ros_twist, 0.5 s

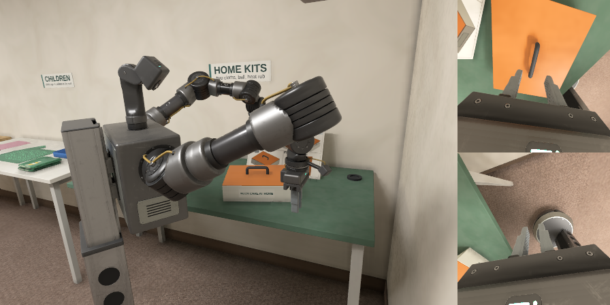R 417 -341 182, 0 0 -100, -83 -55 0, 20. L 611 161 215, 0 0 -100, -58 -81 0, 46. Base. Camera -112 -939 594, 44 85 -29, 88 -47 -5

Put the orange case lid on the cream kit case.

finished: true
